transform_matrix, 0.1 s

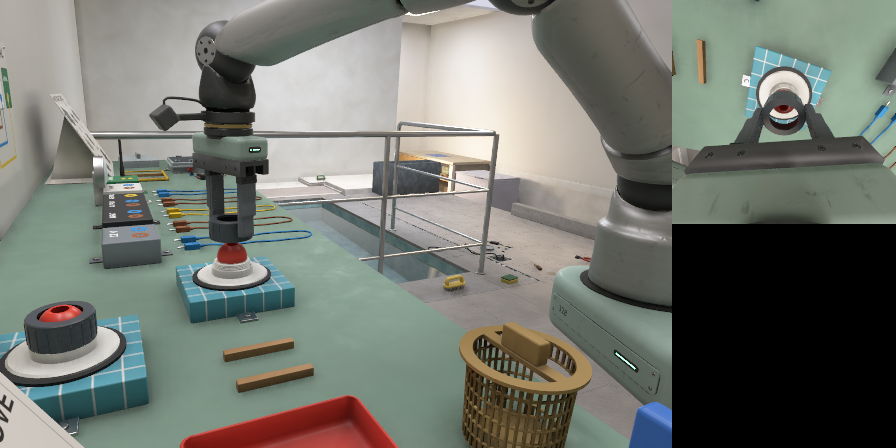R 627 -56 109, 0 0 -100, 67 -74 0, 58. Camera 540 592 283, -9 -96 -26, -100 8 3
matrix: 0.744 0.668 0.003 0.627 0.668 -0.744 0.002 -0.056 0.003 0.001 -1.000 0.109; gripper: 0.058

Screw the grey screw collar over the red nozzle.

matrix: 0.744 0.668 -0.001 0.627 0.668 -0.744 -0.004 -0.056 -0.004 0.002 -1.000 0.095; gripper: 0.052
